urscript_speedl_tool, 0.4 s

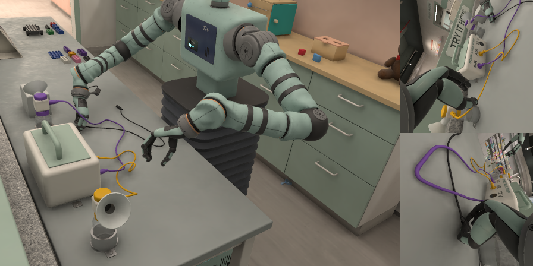R -375 710 1157, -30 94 -17, 48 0 -88, 2, tips 14 28 90, 15 48 90, 5 37 61. L -54 557 790, -22 94 -25, 96 17 -21, 26, tips 12 -20 105, 18 -59 105, 4 -59 105. Base. Camera 708, 6 51 86, 99 -11 0

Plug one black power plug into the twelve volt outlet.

speedl(in_tool([-0.007, -0.001, -0.018, 0.00, 0.00, 0.00]), a=5) # right
rq_move(255) # right
set_thumb([0.000, 0.000, 0.000]) # right
set_index([0.000, -0.002, -0.001]) # right
set_middle([0.000, 0.000, -0.008]) # right
speedl(in_tool([0.000, 0.000, 0.000, 0.00, 0.00, 0.00]), a=5) # left
rq_move(172) # left
set_thumb([0.000, 0.000, 0.000]) # left
set_index([0.000, 0.000, 0.000]) # left
set_middle([0.000, 0.000, 0.000]) # left
set_base([0.000, 0.000, 0.000])
